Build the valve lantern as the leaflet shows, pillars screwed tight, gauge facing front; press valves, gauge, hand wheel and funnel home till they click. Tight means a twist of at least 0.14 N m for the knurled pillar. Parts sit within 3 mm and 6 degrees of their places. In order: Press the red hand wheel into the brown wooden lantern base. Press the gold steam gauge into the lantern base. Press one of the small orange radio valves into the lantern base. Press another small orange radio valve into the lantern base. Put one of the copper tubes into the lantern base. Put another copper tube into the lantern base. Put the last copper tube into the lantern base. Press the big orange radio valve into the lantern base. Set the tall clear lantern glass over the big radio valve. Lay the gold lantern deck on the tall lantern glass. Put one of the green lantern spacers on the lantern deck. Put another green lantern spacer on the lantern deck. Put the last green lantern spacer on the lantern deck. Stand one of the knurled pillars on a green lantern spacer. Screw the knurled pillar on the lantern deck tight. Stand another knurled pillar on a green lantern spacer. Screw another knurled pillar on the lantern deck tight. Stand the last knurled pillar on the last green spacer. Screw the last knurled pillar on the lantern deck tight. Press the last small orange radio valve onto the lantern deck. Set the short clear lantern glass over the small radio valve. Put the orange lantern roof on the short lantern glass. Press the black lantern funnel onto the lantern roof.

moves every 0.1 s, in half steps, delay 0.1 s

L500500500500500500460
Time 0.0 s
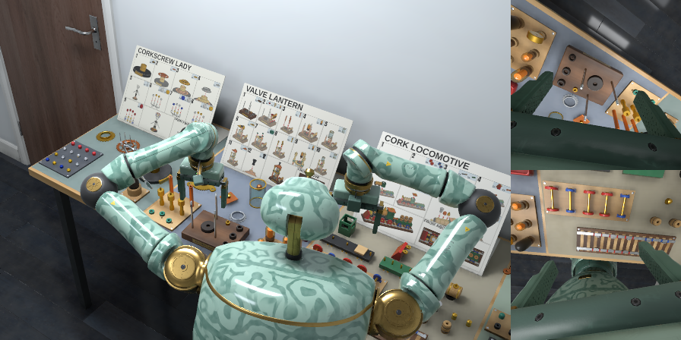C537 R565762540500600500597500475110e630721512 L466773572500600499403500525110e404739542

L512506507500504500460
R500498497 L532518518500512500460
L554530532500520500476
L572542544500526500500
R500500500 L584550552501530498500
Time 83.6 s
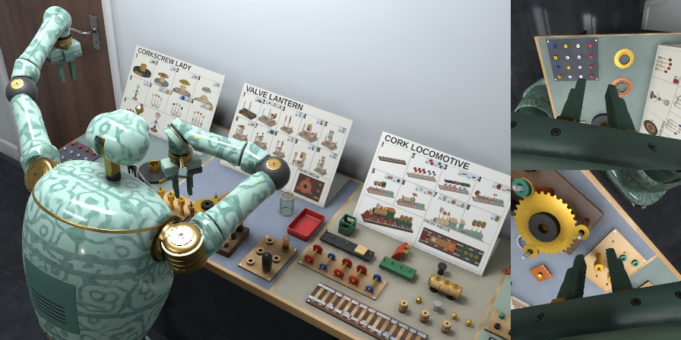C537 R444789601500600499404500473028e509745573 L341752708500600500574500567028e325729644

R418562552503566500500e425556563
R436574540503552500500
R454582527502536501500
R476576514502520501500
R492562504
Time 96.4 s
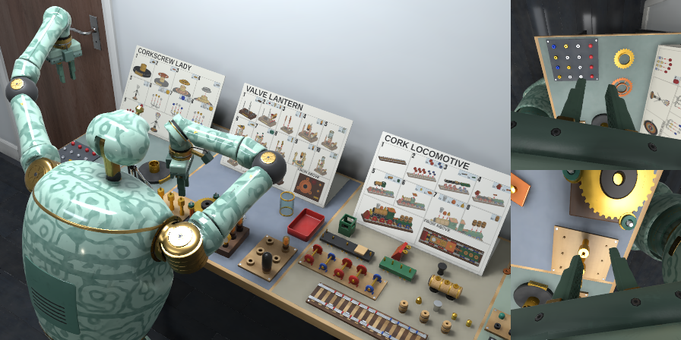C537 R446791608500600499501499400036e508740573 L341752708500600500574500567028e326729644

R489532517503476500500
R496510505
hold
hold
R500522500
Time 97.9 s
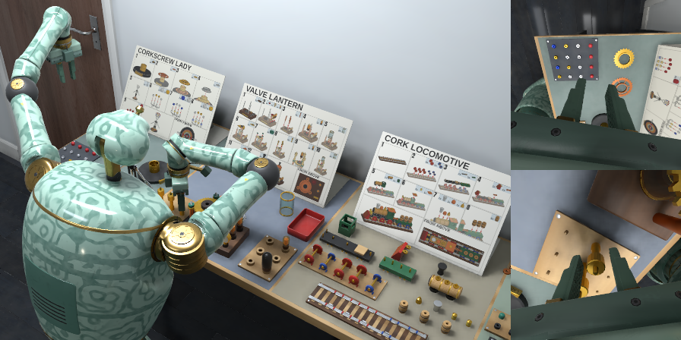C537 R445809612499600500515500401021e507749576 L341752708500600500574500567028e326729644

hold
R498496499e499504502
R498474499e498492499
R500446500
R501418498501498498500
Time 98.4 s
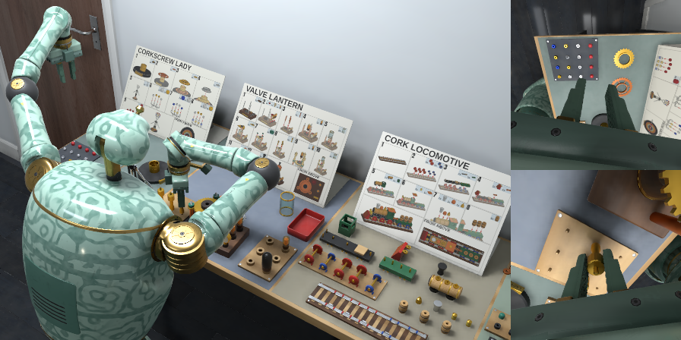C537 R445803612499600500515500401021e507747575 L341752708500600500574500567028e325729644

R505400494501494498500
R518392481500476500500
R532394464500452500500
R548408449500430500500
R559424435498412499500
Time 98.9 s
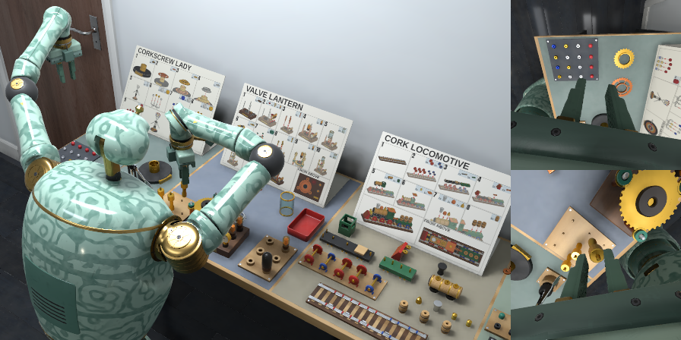C537 R451776605499600501548501412013e511728564 L341752708500600500574500567028e326729644

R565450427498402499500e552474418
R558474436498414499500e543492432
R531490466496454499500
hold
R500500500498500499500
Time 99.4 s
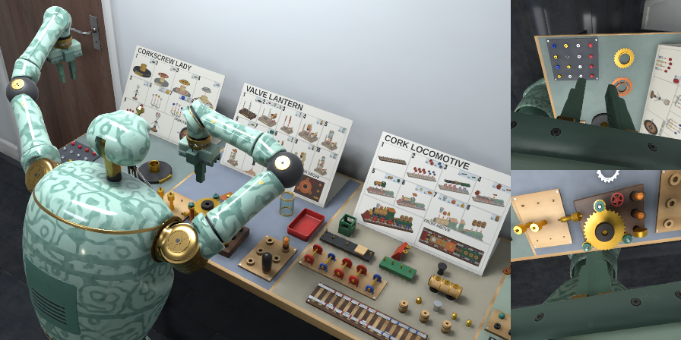C537 R462769593499600500588500452000e520725550 L341752708500600500574500567028e326729644

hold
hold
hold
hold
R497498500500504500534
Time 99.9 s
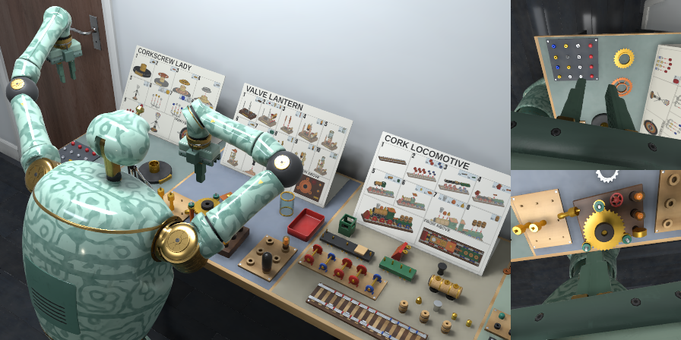C537 R462769593500600500588500452000e520725550 L341752708500600500574500567028e326729644

R491498511504524498500
R487500523507546495500
R481500529509558492500
R481498529508560491500
R481498529508560491500
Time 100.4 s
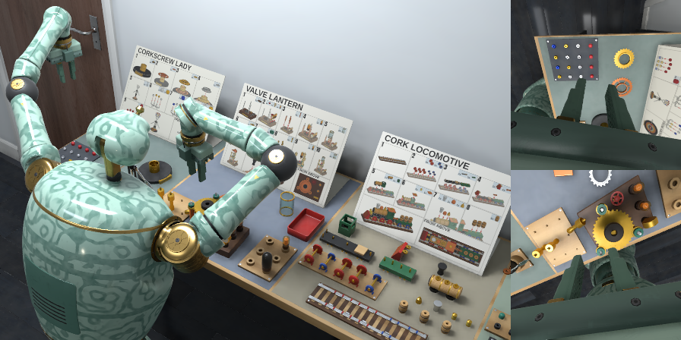C537 R459768599506600504561499421034e515723556 L341752708500600500574500567028e326729644

R481500529508562491500
R481500526506562489500
R481498526503562490500
R481498526502562488500
R481500526502560488500
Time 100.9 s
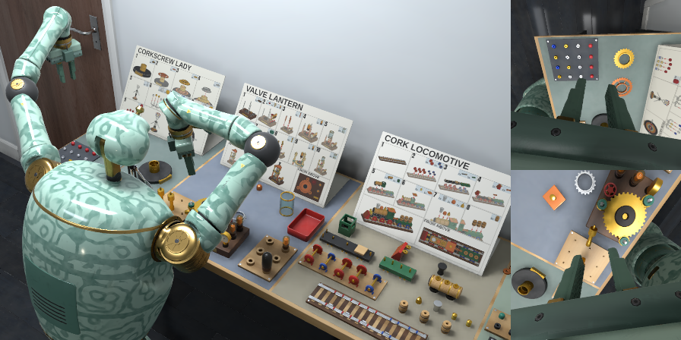C537 R454768607518598500505499400034e503719565 L341752708500600500574500567028e326729644

R481502523502560488500
R482508522500558490500
R487530515499540492500
R494552508498520496500e494538529
R497560503500508500500
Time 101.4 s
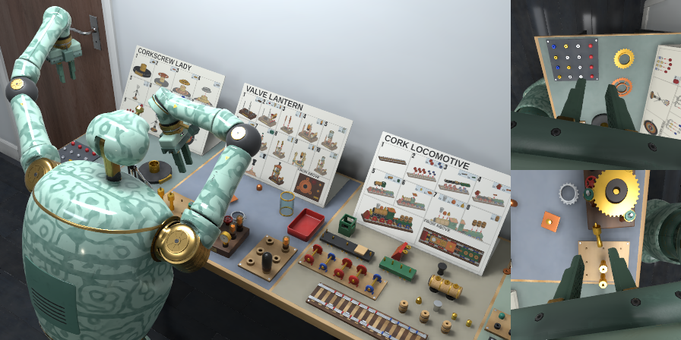C537 R450775612524596490462500407034e494722574 L341752708500600500574500567028e326729644

R500562500
R500560497
R500560497
R500562497500500500500
R498562499
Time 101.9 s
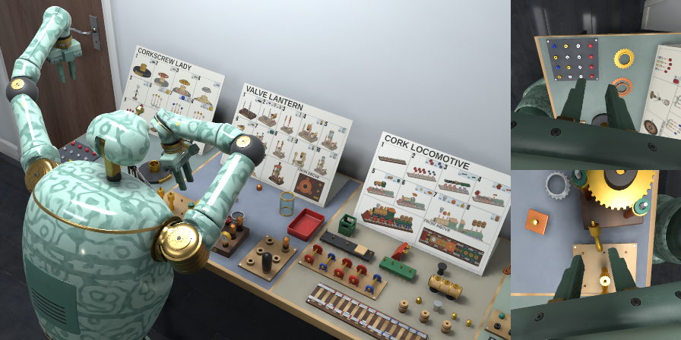C537 R450793612524596490461500408034e497733578 L341752708500600500574500567028e326729644

R498556499
R500550497
R500530497
hold
hold
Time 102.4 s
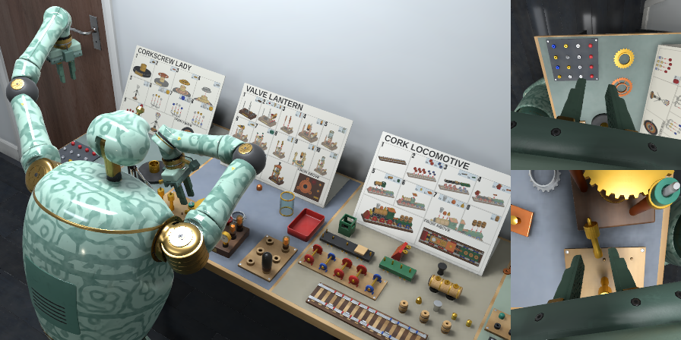C537 R450803612524597490461500408034e497740580 L341752708500600500574500567028e326729644

hold
R500516500
R500534500500498500500
R498540499e502534507
R498538499
R500538497
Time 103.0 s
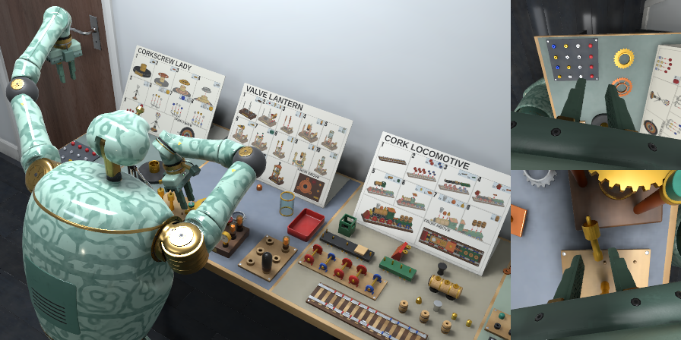C537 R450810612524597490462500407034e498746582 L341752708500600500574500567028e326729644

R500536497
R498522499
hold
hold
hold
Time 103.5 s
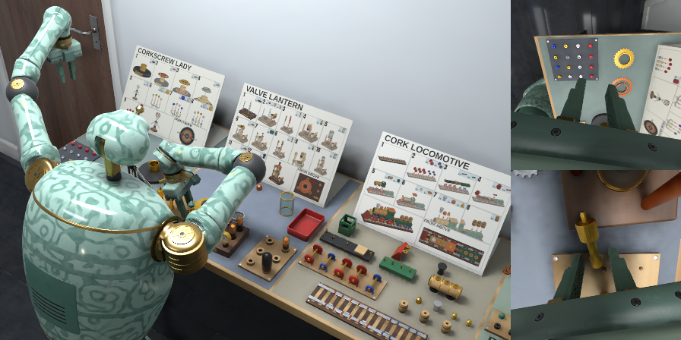C537 R449817612524597490462500407034e498750582 L341752708500600500574500567028e326729644

R501498498502500501466
hold
hold
hold
R498494499
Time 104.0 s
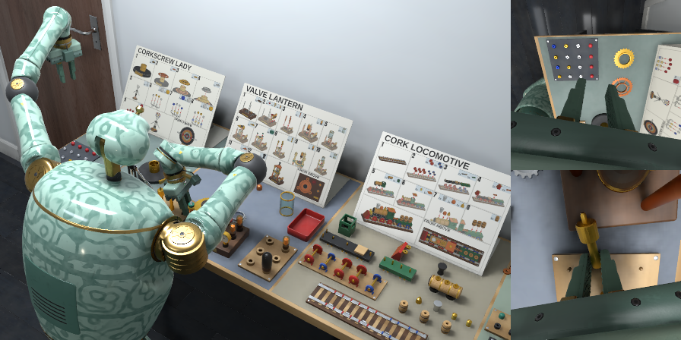C537 R450816612524597491462500407014e498750582 L341752708500600500574500567028e326729644

R498472499
R499450504
R500446531504498508500
R500458562507496516500
R503478588508496525500
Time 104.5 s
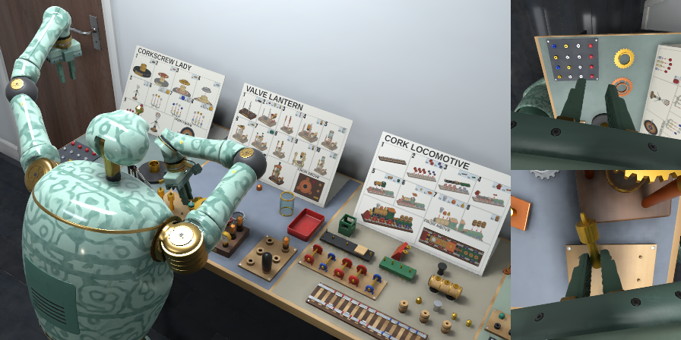C537 R450806619517598493464500407014e498744581 L341752708500600500574500567028e326729644

R501494602510496529500
R502500608513494529500
R501502605513494529500
R500518585511496525500
R498538558507498516500
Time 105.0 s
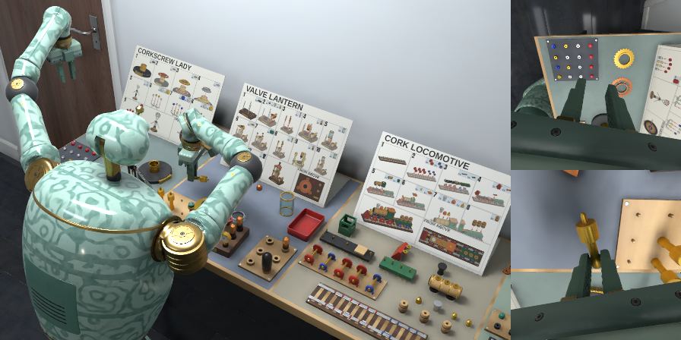C537 R450807647491600502468499405014e494752585 L341752708500600500574500567028e326729644

R500550528
R499550507503500503500
R500530500
hold
R498500499
